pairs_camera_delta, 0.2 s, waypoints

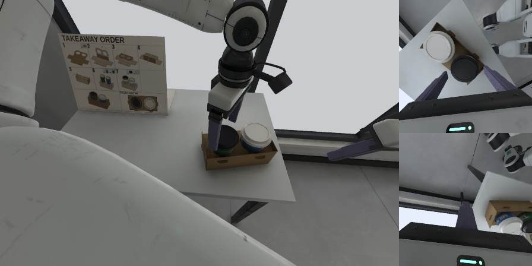R 379 64 408, -14 40 90, -99 -4 -13, 0. L 70 -6 426, 0 62 79, -55 66 -51, 112. Base. Head 30 52. Camera 471, 0 -62 -79

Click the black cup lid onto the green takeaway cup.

R: position x=+0 y=+0 z=+0 grip=+37 | L: position x=-28 y=-5 z=-25 rotation rx=-0.1 ry=+0.0 rz=+0.1 grip=+16 | base forward=+0 left=+0 turn_left=+0.0 | head pan=-0.1 tilt=+0.0
